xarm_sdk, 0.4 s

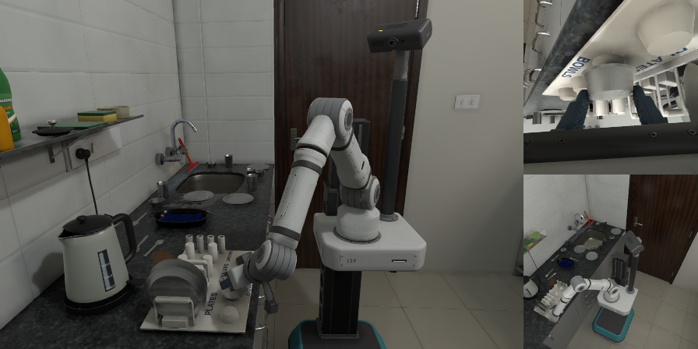R 387 -402 907, -60 -48 -64, 62 -79 0, 57. Base. Camera 1129 -304 1419, -96 -3 -29, -3 100 -2
arm.set_servo_cartesian([387.4, -401.9, 907.2, 179.6, 50.2, 37.7])
arm.set_gripper_position(437)
base.move(0.0, 0.0, 0.0)

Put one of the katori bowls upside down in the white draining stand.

arm.set_servo_cartesian([385.1, -403.5, 886.8, 180.1, 50.5, 37.7])
arm.set_gripper_position(420)
base.move(-0.1, 0.0, 0.0)
